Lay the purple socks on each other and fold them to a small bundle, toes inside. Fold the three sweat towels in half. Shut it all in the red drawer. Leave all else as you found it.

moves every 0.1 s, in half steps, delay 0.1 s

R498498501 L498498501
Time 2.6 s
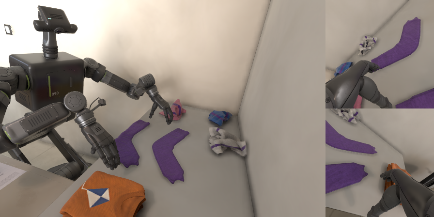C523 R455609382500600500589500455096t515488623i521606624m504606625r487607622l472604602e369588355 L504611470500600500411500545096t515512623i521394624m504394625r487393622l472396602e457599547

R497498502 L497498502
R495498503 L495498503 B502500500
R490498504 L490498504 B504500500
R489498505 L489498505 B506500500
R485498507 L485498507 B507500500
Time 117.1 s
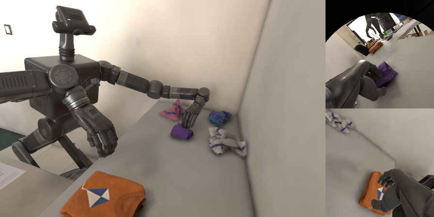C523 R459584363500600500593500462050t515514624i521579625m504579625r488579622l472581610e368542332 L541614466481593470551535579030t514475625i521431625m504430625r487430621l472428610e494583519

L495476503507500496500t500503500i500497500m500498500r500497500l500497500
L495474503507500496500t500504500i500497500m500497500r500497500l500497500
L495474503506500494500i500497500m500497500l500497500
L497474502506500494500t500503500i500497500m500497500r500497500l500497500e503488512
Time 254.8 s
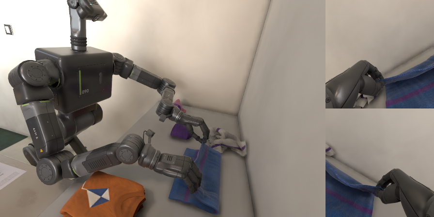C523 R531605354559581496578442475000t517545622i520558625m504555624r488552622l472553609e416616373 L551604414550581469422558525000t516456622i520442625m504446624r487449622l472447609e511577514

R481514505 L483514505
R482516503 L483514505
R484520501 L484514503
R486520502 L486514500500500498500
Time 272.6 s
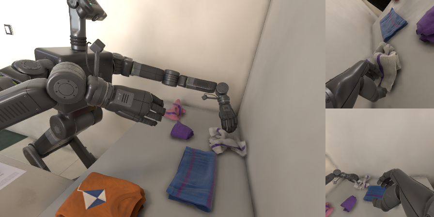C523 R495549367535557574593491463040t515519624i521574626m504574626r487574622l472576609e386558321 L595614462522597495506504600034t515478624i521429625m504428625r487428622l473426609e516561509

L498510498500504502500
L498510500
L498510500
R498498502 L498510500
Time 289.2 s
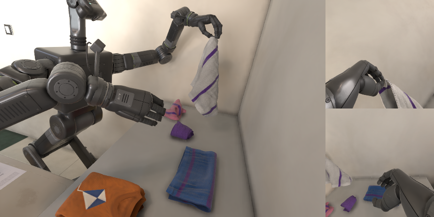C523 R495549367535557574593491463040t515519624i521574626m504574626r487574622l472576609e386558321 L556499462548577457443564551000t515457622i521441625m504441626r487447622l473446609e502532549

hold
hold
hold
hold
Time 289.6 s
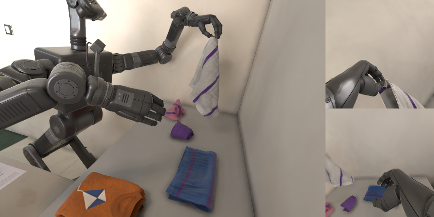C523 R495549367535557574593491463040t515519624i521574626m504574626r487574622l472576609e386558321 L556499462548577457443564551000t515457622i521441625m504441626r487447622l473446609e502532549

hold
hold
hold
hold
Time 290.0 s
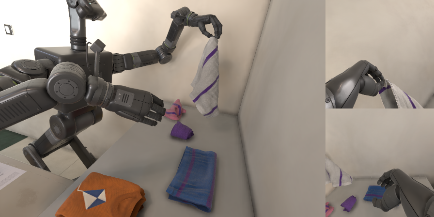C523 R495549367535557574593491463040t515519624i521574626m504574626r487574622l472576609e386558321 L556499462548577457443564551000t515457622i521441625m504441626r487447622l473446609e502532549

hold
hold
hold
hold
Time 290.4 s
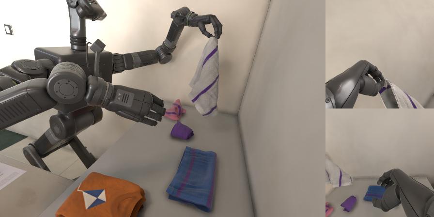C523 R495549367535557574593491463040t515519624i521574626m504574626r487574622l472576609e386558321 L556499462548577457443564551000t515457622i521441625m504441626r487447622l473446609e502532549

hold
hold
hold
hold
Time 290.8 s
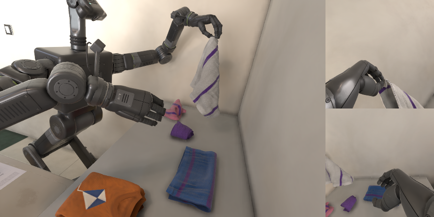C523 R495549367535557574593491463040t515519624i521574626m504574626r487574622l472576609e386558321 L556499462548577457443564551000t515457622i521441625m504441626r487447622l473446609e502532549

hold
hold
hold
hold
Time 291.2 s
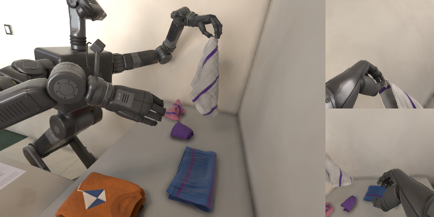C523 R495549367535557574593491463040t515519624i521574626m504574626r487574622l472576609e386558321 L556499462548577457443564551000t515457622i521441625m504441626r487447622l473446609e502532549

hold
hold
hold
hold
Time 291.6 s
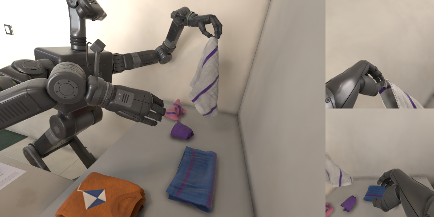C523 R495549367535557574593491463040t515519624i521574626m504574626r487574622l472576609e386558321 L556499462548577457443564551000t515457622i521441625m504441626r487447622l473446609e502532549

hold
hold
hold
hold
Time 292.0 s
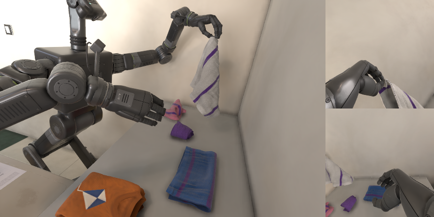C523 R495549367535557574593491463040t515519624i521574626m504574626r487574622l472576609e386558321 L556499462548577457443564551000t515457622i521441625m504441626r487447622l473446609e502532549

hold
hold
hold
hold
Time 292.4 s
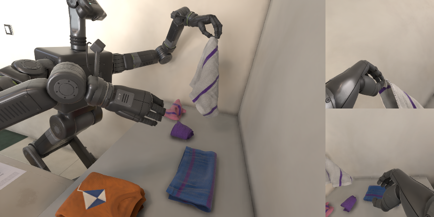C523 R495549367535557574593491463040t515519624i521574626m504574626r487574622l472576609e386558321 L556499462548577457443564551000t515457622i521441625m504441626r487447622l473446609e502532549

hold
hold
hold
hold
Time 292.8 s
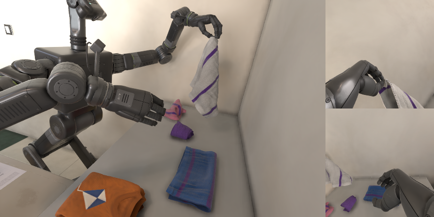C523 R495549367535557574593491463040t515519624i521574626m504574626r487574622l472576609e386558321 L556499462548577457443564551000t515457622i521441625m504441626r487447622l473446609e502532549

hold
hold
hold
hold
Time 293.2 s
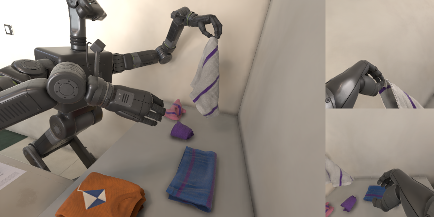C523 R495549367535557574593491463040t515519624i521574626m504574626r487574622l472576609e386558321 L556499462548577457443564551000t515457622i521441625m504441626r487447622l473446609e502532549

hold
hold
hold
hold
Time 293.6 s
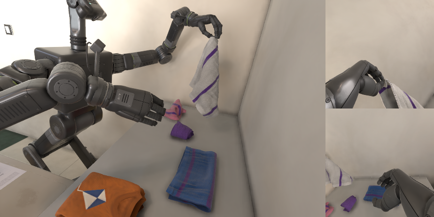C523 R495549367535557574593491463040t515519624i521574626m504574626r487574622l472576609e386558321 L556499462548577457443564551000t515457622i521441625m504441626r487447622l473446609e502532549

hold
hold
hold
hold
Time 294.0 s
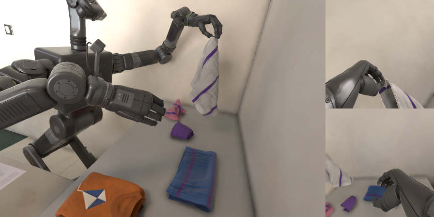C523 R495549367535557574593491463040t515519624i521574626m504574626r487574622l472576609e386558321 L556499462548577457443564551000t515457622i521441625m504441626r487447622l473446609e502532549

hold
hold
hold
hold
hold
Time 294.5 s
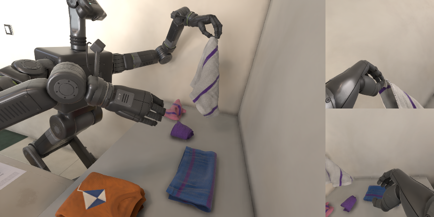C523 R495549367535557574593491463040t515519624i521574626m504574626r487574622l472576609e386558321 L556499462548577457443564551000t515457622i521441625m504441626r487447622l473446609e502532549

hold
hold
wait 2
R498496502502500500500
R499492506506500501500
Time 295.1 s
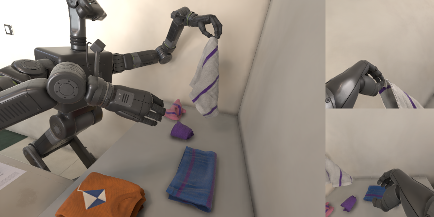C523 R495549367535557575593492463040t515519624i521574626m504574626r487574622l472576609e386558321 L556499462548577457443564551000t515457622i521441625m504441626r487447622l473446609e502532549

R500488512512502500500
R501482518518502501500
R502478522524502500500
R504474526531502501500e506498499
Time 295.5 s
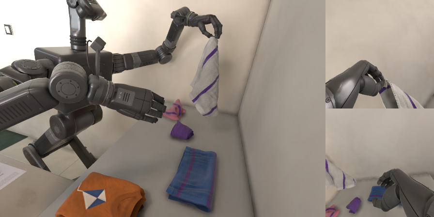C523 R495546370535548580592496461040t515519624i521574626m504574626r487574622l472576609e387559321 L556499462548577457443564551000t515457622i521441625m504441626r487447622l473446609e502532549

R503470530537502502500e506496499 Le497496505
R503462532541500503500e510498500
R502458534548500506500e512502502
R502454536554500507500e512500502
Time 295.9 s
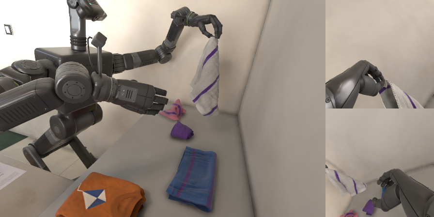C523 R497538377535524590592510462040t515519624i521574626m504574626r487574622l472576609e389558321 L556499462548577457443564551000t515457622i521441625m504441626r487447622l473446609e501531549

R502452536559500510500e512500500
R502446534563498512500e514500500
R501444532567496515500e516502501
R501442530572494518500e516502501
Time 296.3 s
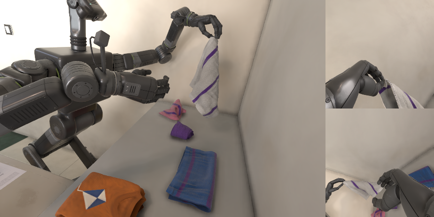C523 R497527384534487593590532472040t515519624i521574626m504574626r487574622l472576609e392559321 L556499462548577457443564551000t515457622i521441625m504441626r487447622l473446609e502532549

R500442526577492522500e516500501
R500442522581490525500
R501442516586488526500
R500446512588484530500
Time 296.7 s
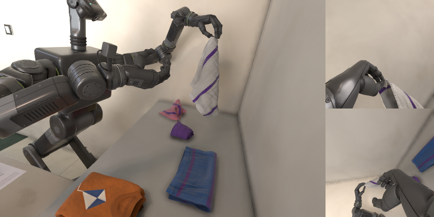C523 R498513388534444576584554502040t515519624i521574626m504574626r487574622l472576609e395558322 L556499462548577457443564551000t515457622i521441625m504441626r487447622l473446609e501532549

R501452508591480533500
R505456503593476537500
R508464501594474539500
R510470498596472541500
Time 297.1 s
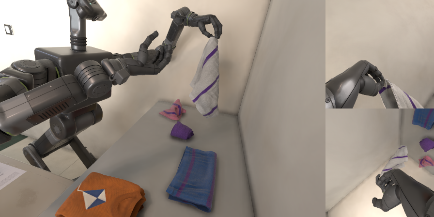C523 R500504387543417536565556551040t515519624i521574626m504574626r487574622l472576609e400558322 L556499462548577457443564551000t515457622i521441625m504441626r487447622l473446609e501532549

R510478498598470542500e523498504
R512486496599466544500e523498504
R514496500601464544500e523498504
R516506501601464544500e525498506
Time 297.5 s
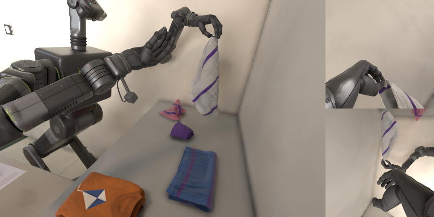C523 R504501385565425492536521591040t515519624i521574626m504574626r487574622l472576609e404558323 L556499463548577457443564551000t515457622i521441625m504441626r487447622l473446609e502532549

R515510504603464544500e525496506
R515518508603462544500e525496506
R516524510603464544500e525496506
R514530514600466542500e525494506
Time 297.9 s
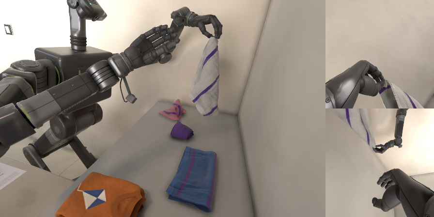C523 R508506385588463470515461591040t515519624i521574626m504574626r487574622l472576609e409557324 L557499463548577457443564551000t515457622i521441625m504441626r487447622l473446609e501532549

R511534514600468540500e523494506
R509538517600470538500e524494508
R507538519597474536500e524494508
R505540519595476535500e524492510
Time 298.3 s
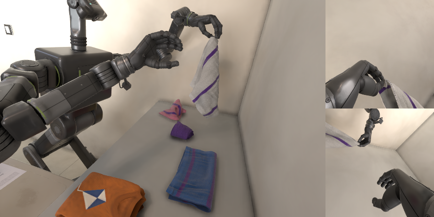C523 R511516389598508480517415550040t515519624i521574626m504574626r487574622l472576609e414556326 L557499462548577457443564551000t515457622i521441625m504441626r487447622l473446609e501532549

R501540520593482533500e524492508
R499542518590486531500e521492507
R497542517586490530500e522490509
R494542515584494528500e522490509
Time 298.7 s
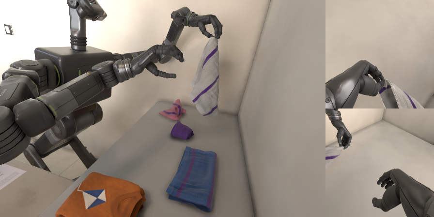C523 R512526393594535504535406494040t515519624i521574626m504574626r487574622l472576609e418554327 L557499463548577457443564551000t515457622i521441625m504441626r487447622l473446609e501532549

R492540513580498527500e522490510
R492540512575502524500e520490509
R489540510571506523500e520490509
R487540506564508522500e517492507
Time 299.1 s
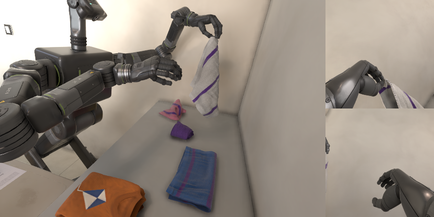C523 R511535397587542525549429449040t515519624i521574626m504574626r487574622l472576609e422553329 L557499463548577457443564551000t515457622i521441625m504441626r487447622l473446609e501532549

R486536502558510521500e515492508
R486534502554512517500e515492508
R486530500549514514500e515492508
R484530499545516513500e513492506
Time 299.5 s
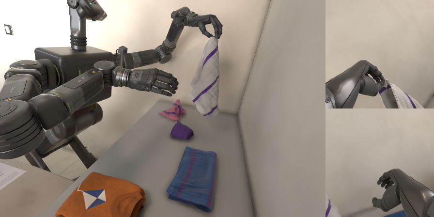C523 R508542398584541534551460424040t515519624i521574626m504574626r487575622l472576609e425551330 L557499463548577457443564551000t515457622i521441625m504441626r487447622l473446609e501532549

R483530497539516514500e513492506
R483524497534514510500e511492506
R485522496530514509500e511496506
R485518494526514508500e509494505 L496496499
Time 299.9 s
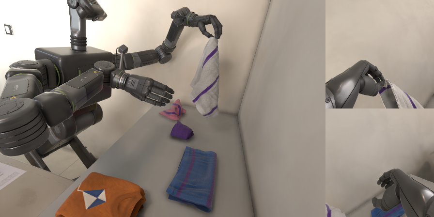C523 R506548397585539536544484412040t515519624i521574626m504574626r487575622l472576609e427550331 L557499463548577457443564551000t515457622i521441625m504441626r487447622l473446609e502532549

R487516494521512507500e507494505
R487514496517510505500e505496503
R489510498513508504500e504498501
R491506497509506503500e505498503
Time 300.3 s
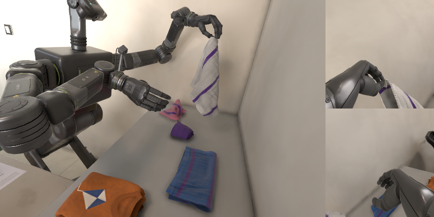C523 R504551397586538534538498407040t515519624i521574626m504574626r487575622l472576609e429550332 L557499463548577457443564551000t515457622i521441625m504441626r487447622l473446609e501531549

R493504497504504501500e502500502
hold
hold
hold
hold
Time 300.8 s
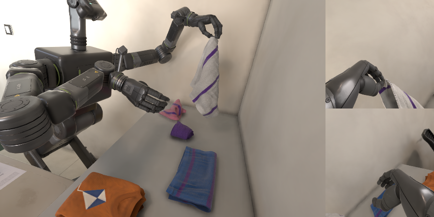C523 R504552396586538533536500407040t515519624i521574626m504574626r487575622l472576609e429550332 L557499463548577457443564551000t515457622i521441625m504441626r487447622l473446609e501531549

hold
R495498497
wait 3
L495496495500496500500
L496496490500494500500
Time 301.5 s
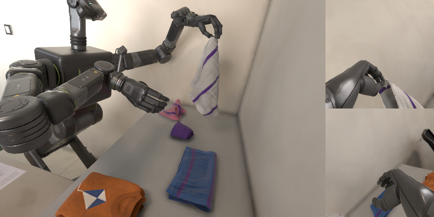C523 R503552396586538533536500407040t515519624i521574626m504574626r487575622l472576609e428550332 L557499463548577457443564551000t515457622i521441625m504441626r487447622l473446609e501531549

L496496487500492498500
L496496487500492498500
L496498487500490500500
L496498487500490500500
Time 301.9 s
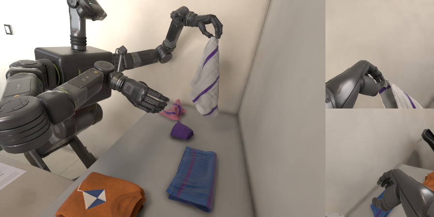C523 R503552396586538533536500407040t515519624i521574626m504574626r487575622l472576609e429550332 L557499461550577460440564548000t515457622i521442625m504441626r487447622l473446609e503530547

L495498485500488500500
L495496483500488500500
L495496481500488500500
L497498482502488500500
